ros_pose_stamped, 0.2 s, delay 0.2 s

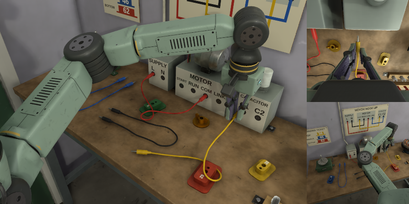R 811 -10 84, 10 3 -99, 30 -95 0, 11. Base. Camera 333 -355 549, 42 67 -61, 83 -55 -3
pose: {position: {x: 0.8110, y: -0.0103, z: 0.0843}, orientation: {x: -0.987, y: -0.151, z: -0.050, w: 0.008}}
gripper: {position: 0.0107}
base: {forward: 0.0000, left: 0.0000, turn_left: 0.000}

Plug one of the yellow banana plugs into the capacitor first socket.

pose: {position: {x: 0.8165, y: -0.0083, z: 0.0658}, orientation: {x: -0.987, y: -0.153, z: -0.051, w: 0.007}}
gripper: {position: 0.0000}
